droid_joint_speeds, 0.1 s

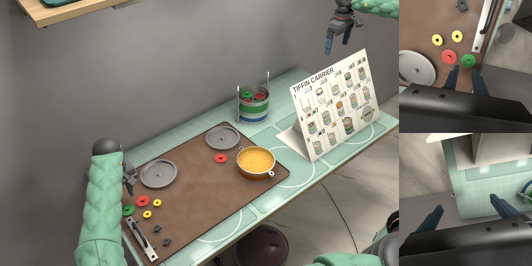R joints 111 69 -99 100 -81 99 -149, 732 -518 242, 0 0 -100, 1 100 0, 110. L joints 104 66 -108 95 -85 85 -156, 781 518 86, 0 0 -100, 7 100 0, 31. Torso joints 540. Base. Camera 65 690 946, 61 -42 -67, -62 -78 -8

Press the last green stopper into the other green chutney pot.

[0.00, 0.00, 0.00, 0.00, 0.00, 0.00, 0.00, 0.00, -0.07, 0.01, -0.01, -0.03, -0.03, -0.07, -0.03, 0.72, 0.000, 0.000, 0.000, 0.00]
